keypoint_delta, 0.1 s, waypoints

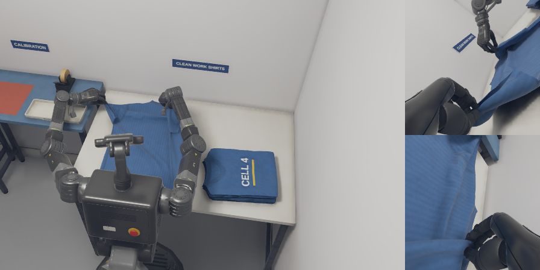R -117 1563 1540, 33 89 30, -83 12 55, 0, tips 18 42 123, 25 56 126, 5 53 126, -13 47 121, -28 49 110. L -491 1557 1550, 42 81 41, -82 53 -20, 0, tips 17 -47 121, 21 -59 126, 4 -54 124, -12 -51 122, -28 -53 109. Base. Camera 2444, 3 76 65, 100 -4 0

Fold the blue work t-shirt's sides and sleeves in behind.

R477532507511497493511499494t501526487i495483493m500489494r500501500l500501500 L501499501498502499498502499t502480490i499519492m500506497r500500500 B500500500
